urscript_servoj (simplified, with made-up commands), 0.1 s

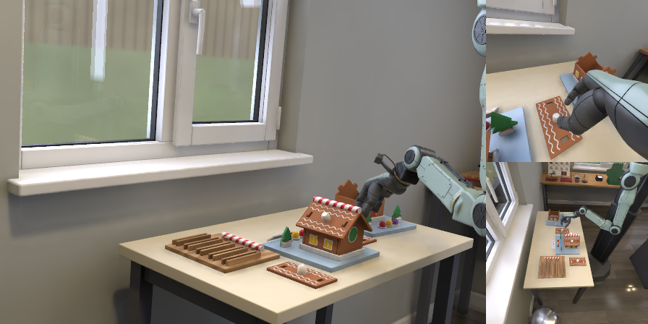R joints 68 -15 123 13 -64 23, 318 -353 71, 46 6 -89, 13 -99 0, 18, tips 20 31 148, 20 82 150, 8 52 89, -13 48 80. Torso joints 688. Base. Camera 524 1464 501, 8 -98 -17, -99 -9 8
servoj([1.1880, -0.2642, 2.1388, 0.2332, -1.1246, 0.3945])
rq_move(216)
set_thumb([0.020, 0.031, 0.148])
set_index([0.020, 0.082, 0.150])
set_middle([0.008, 0.052, 0.089])
set_ring([-0.013, 0.048, 0.080])
set_torso([0.688])
set_base([0.000, 0.000, 0.0000])

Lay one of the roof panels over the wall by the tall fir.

servoj([1.1474, -0.2661, 2.1057, 0.2110, -1.0798, 0.4280])
set_thumb([0.020, 0.030, 0.148])
set_base([0.000, 0.000, -0.0001])
